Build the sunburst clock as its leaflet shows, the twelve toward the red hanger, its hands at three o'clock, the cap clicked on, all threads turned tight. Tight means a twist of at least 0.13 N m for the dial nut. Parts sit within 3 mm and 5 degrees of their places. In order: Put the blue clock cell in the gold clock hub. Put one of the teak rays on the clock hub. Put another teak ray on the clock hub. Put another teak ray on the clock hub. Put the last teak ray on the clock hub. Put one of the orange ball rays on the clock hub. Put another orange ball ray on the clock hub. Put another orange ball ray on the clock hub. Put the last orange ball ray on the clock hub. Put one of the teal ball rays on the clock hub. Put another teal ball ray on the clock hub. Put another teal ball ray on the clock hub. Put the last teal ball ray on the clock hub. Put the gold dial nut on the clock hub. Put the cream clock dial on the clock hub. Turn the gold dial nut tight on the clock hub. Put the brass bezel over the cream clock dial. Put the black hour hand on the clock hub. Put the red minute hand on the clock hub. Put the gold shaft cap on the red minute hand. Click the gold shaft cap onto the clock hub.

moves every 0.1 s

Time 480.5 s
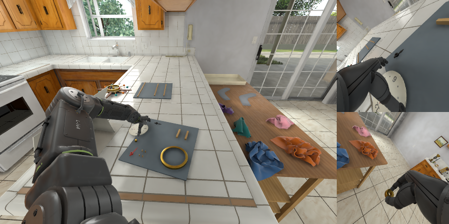C533 R658616309500600500591500542008t513526604i513556606m505538553r491536547l482535542e604568231 L459638416501600501469501405081t513531589i518390590m503389591r490389588l474397572e427552337 E548533

L499497497
L499496497
L498495497500499500500
L497494498
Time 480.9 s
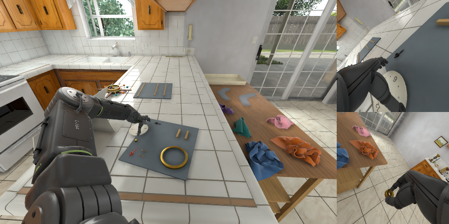C533 R658616309500600500591500542008t513526604i513556606m505538553r491536547l482535542e604568231 L459637416501600501469501405081t513531589i518390590m503389591r490389588l475397572e426552336 E548533

L495493499500499499500
L491496500499500498500
L487498501499500496500
L484501501498500495500
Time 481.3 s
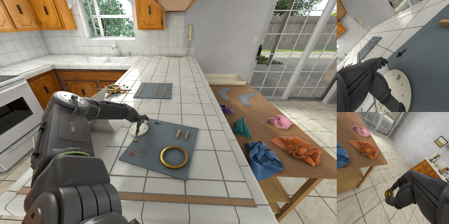C533 R658616310500600500591500542008t513526604i513556606m505538553r491536547l482535542e604568231 L456636417503600500470501405081t513531589i518390590m503389591r490389588l475397572e423554335 E548533

L483501501499500495500
L483502501499500495500
L485501501499500495500
L489500500
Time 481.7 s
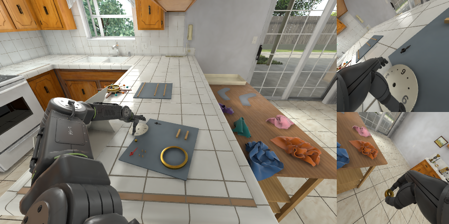C533 R659615309500600500591500542008t513526604i513556606m505538553r491536547l482535542e604568231 L451637418509600498469501405081t513531589i518390590m503389591r490389588l475397572e421558333 E548533

hold
hold
hold
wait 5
L500497497
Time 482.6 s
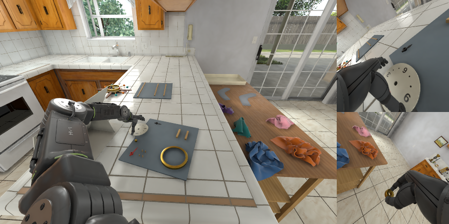C533 R658616310500600500591500542008t513526604i513556606m505538553r491536547l482535542e604568231 L450637418510599498470501405081t513531589i518390590m503389591r490389588l475397572e421559333 E548533

L501497496
hold
hold
hold
hold
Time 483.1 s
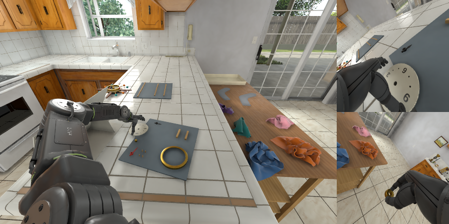C533 R658616310500600500591500542008t513526604i513556606m505538553r491536547l482535542e604568231 L450637418510599498470501405081t513531589i518390590m503389591r490389588l475397572e421559333 E548533

L500501498t500498502i500502502m500503502r500502502l500500499
L500504498t500497502i500501501m500501501
L501506498t500498502i500502502m500502502
L501507498501500499500t500498501m500500501
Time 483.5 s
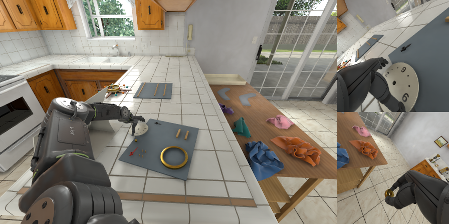C533 R659616310500600500591500542008t513526604i513556606m505538553r491536547l482535542e604568231 L450639418510599498470501405081t513529591i518392591m503391592r490391589l475398574e422559334 E548533

Lt500496504i500503502m500502501
Lt500500501i500501500m500501500
Lt500501499
hold
Li500499500
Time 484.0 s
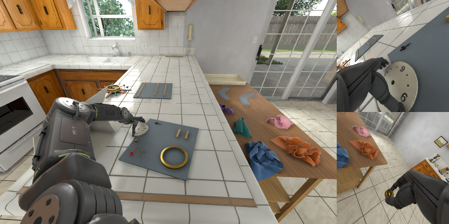C533 R658615309500600500591500542008t513526604i513556606m505538553r491536547l482535542e604568231 L450640418511599499470502405081t513529591i518393592m503392592r490391590l475398574e423559334 E548533

hold
L500499498
hold
L500500497
L500500497e505497504
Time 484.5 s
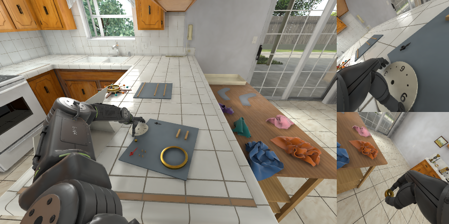C533 R658616310500600500591500542008t513526604i513556606m505538553r491536547l482535542e604568231 L450641418511599499470502405081t513529591i518392592m503392592r490391590l475398573e423559335 E548533

L500501497
L500501498
L500502498
L500501498
